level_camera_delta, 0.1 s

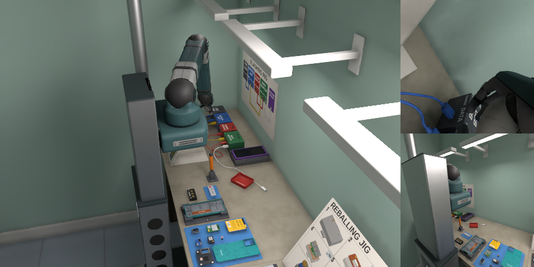R 33 1024 1908, 34 92 22, -21 -16 97, 11, tips 18 28 106, 17 65 108, 6 43 75. Base. Camera 1095, -1 52 85, 100 3 0

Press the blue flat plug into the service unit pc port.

R488511521487500504501t500500500i500500500m500501499 B500500500
